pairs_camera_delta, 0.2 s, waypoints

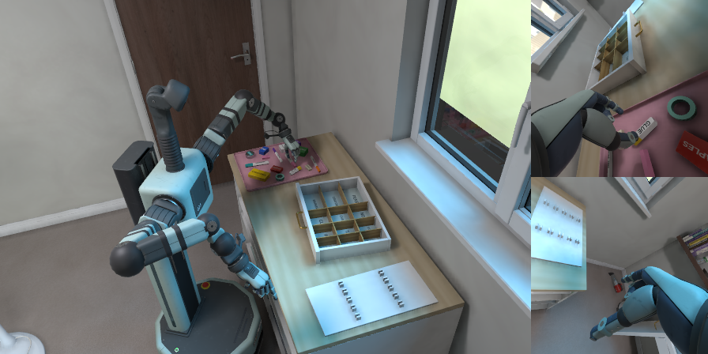R -14 343 1260, 10 79 60, 87 23 -44, 61, tips 13 -11 103, 12 90 104, 5 37 62, -8 34 55. L 131 -91 2070, 9 79 60, -64 -41 65, 24, tips 13 -14 104, 13 -65 105, 5 -37 63, -8 -34 56. Base. Camera 2025, -9 -79 -60

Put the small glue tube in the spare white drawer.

R: position x=+0 y=+1 z=-1 rotation rx=+0.1 ry=+0.0 rz=+0.0 grip=-1 thumb thumb_x=+0 thumb_y=+0 thumb_z=+0 index index_x=+0 index_y=+0 index_z=+0 middle middle_x=+0 middle_y=+0 middle_z=+0 ring ring_x=+0 ring_y=+1 ring_z=+0 | L: position x=+1 y=+4 z=+3 rotation rx=+0.2 ry=-0.1 rz=-0.1 grip=+1 thumb thumb_x=+0 thumb_y=+0 thumb_z=+0 index index_x=+0 index_y=+0 index_z=+0 middle middle_x=+0 middle_y=+0 middle_z=+0 ring ring_x=+0 ring_y=+0 ring_z=+0 | base forward=+0 left=+0 turn_left=+0.0
